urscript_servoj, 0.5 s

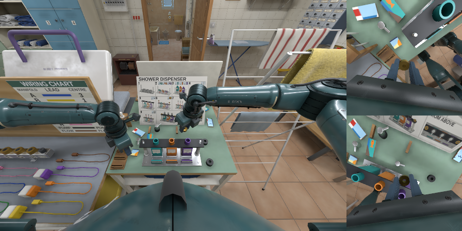R joints 90 28 -100 103 -101 71 -139, 465 -54 150, 17 12 -98, 58 -81 0, 26. L joints 95 51 -112 122 83 -73 18, 370 197 122, 0 0 -100, -79 -61 0, 27. Torso joints 455. Base. Head 0 44. Camera 112 0 568, 72 0 -69, 0 -100 0
servoj([1.5674, 0.4962, -1.7485, 1.7947, -1.7554, 1.2320, -2.4256]) # right
rq_move(194) # right
servoj([1.6597, 0.8954, -1.9616, 2.1231, 1.4497, -1.2736, 0.3177]) # left
rq_move(193) # left
set_torso([0.455])
set_base([0.000, 0.000, 0.0000])
set_head([-0.0022, 0.7603])

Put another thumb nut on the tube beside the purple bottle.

servoj([1.6136, 0.7847, -1.7499, 2.0790, -1.7298, 1.2382, -2.5942]) # right
rq_move(216) # right
servoj([1.7411, 0.7921, -1.9042, 2.0482, 1.5862, -1.3314, 0.6752]) # left
rq_move(218) # left
set_torso([0.452])
set_base([0.000, 0.000, 0.0001])
